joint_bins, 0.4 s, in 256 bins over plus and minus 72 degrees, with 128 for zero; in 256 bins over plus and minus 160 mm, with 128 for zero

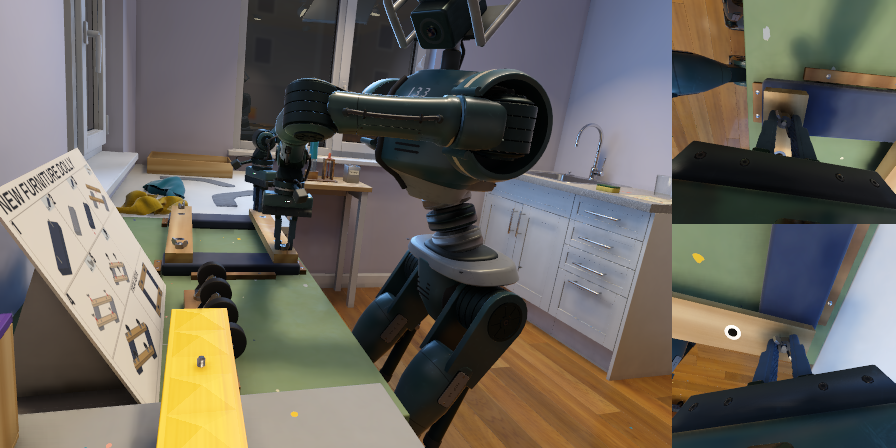R joints 74 98 -96 103 -93 68 -21, 306 -531 63, 0 0 -100, 45 -89 0, 17. L joints 90 -14 -110 88 -90 71 4, 308 -143 63, 1 0 -100, 99 -14 0, 18. Torso joints 383. Base. Camera 541 867 370, -32 -92 -23, -95 31 11

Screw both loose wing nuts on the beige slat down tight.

128 128 128 128 128 128 136 34 128 128 128 128 128 128 128 34 128 128 128 128
